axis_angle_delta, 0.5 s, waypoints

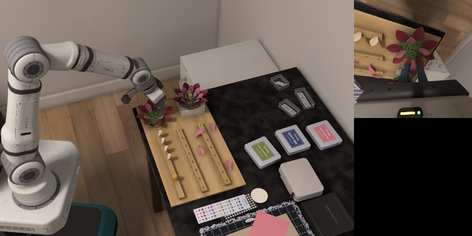R 458 317 78, 23 24 -94, -71 71 1, 19. Base. Camera 642 -741 1258, -7 64 -76, 100 9 -2

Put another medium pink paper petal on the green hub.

position: -0.1 0.1 -2.1; rotation: -0.10 -0.88 0.46 0.9; gripper: 1.7
base: 0.0 0.0 0.0
